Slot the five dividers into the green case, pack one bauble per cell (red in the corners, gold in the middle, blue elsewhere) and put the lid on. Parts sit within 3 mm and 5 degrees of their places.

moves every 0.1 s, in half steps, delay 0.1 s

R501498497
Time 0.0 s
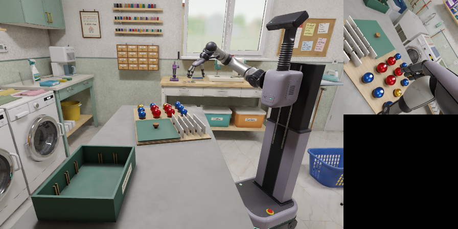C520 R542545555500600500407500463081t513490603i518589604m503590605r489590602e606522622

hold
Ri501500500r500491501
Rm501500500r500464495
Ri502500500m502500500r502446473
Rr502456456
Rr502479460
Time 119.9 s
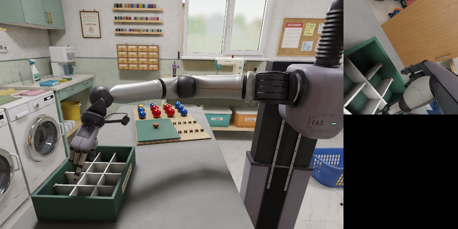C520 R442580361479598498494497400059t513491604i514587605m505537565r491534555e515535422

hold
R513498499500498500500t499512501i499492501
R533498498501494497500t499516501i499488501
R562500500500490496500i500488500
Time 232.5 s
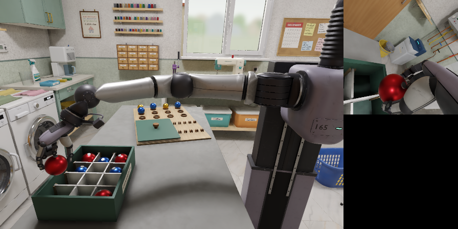C520 R423577360492600496426492433035t512506605i512570605m505536558r492535551e510531409

B508501500
hold
hold
hold
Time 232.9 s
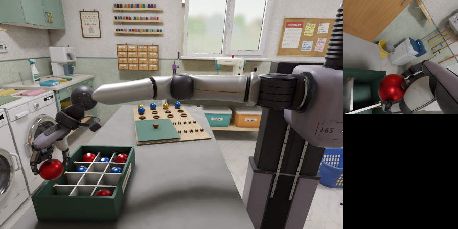C520 R422577356492600496426492433035t512506605i512570605m505536558r492535551e510531404

hold
hold
R512500487500498500500
R522504479500496500500
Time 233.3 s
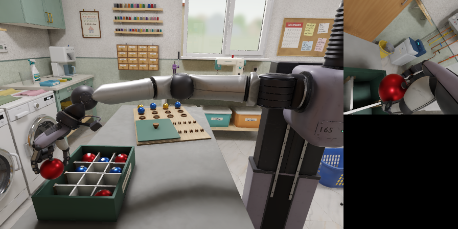C520 R423577357492600496426491433035t512506605i512570605m505536558r492535551e510531405

R524524478
R519544482500496500500
R510564488
R506572493
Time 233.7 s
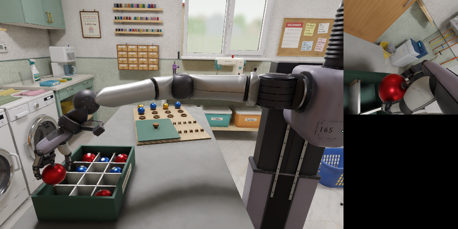C520 R425581354492600496428491432035t512506605i512570605m505536558r492535551e510532406

R503566497
R503554501
R504542500
R504530500t500503500i501497500
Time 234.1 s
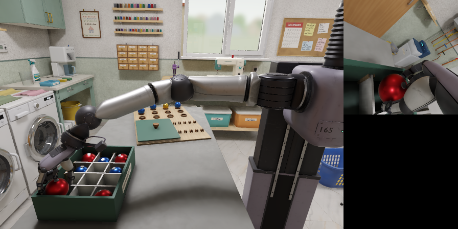C520 R426592353493600495428491431035t512506605i512570605m505536558r492535551e510533403

R504518499t500501500i500499500
Rt500499500i500501500
Rt500498500i500502500
hold
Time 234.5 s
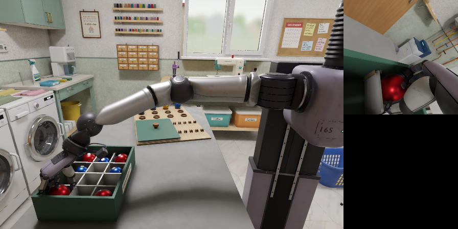C520 R426596353493600495428491431036t513506605i513571605m505536558r492535551e510533401

Ri500501500
hold
Rt500498500
hold
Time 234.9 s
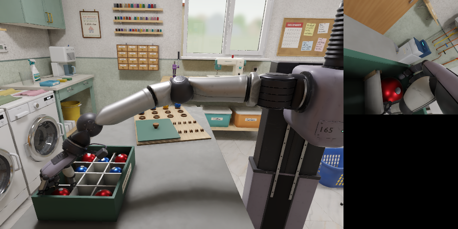C520 R426596353493600495428491431037t513505605i513572606m505536558r492535551e510533401

hold
Rt499498500i499501500
hold
R504496500i499502500
R505496502
hold
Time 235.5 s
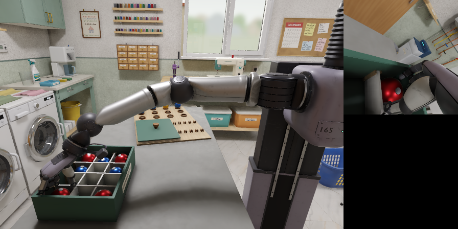C520 R426596353493600495428491431038t513504605i512572606m505536558r492535551e510533401

Ri500501500
Rt499497499
hold
hold
R504486500t498496500
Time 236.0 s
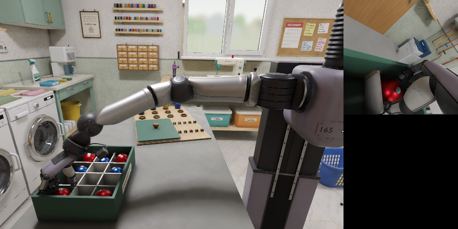C520 R426596353493600495428491431037t513505604i512573606m505536558r492535551e510533402

R504476500
R504468500t498496500
R503462501i500499500
R503450501
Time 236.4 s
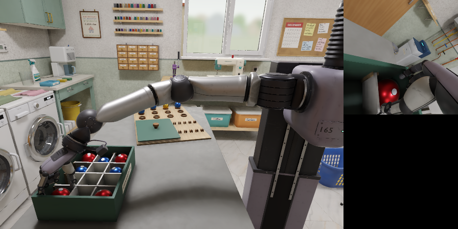C520 R426593353493600495428491431040t512503605i512574606m505536558r492535551e510533403

R506438504t500503500i500498500m500500505r500499505
R518430525501504497500t501505500
R532430552501508497500
R549452580503510497500t501501500
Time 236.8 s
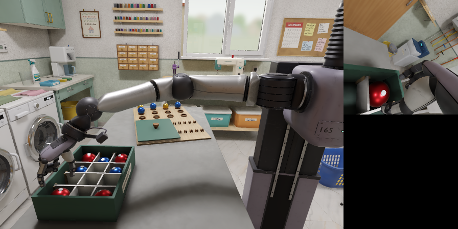C520 R427583355493600496427492432037t512505604i512572606m505536562r492534555e511532407

R559478600504512494500t501503500i501497500m500500498r500500498
R564500608504512494500t500501500i500501500m500500499r499500500
R568508611503512492500t500505500i500497500m500500498r500500499
R566512607503512492500t500502500i500499500m500500501r500500501
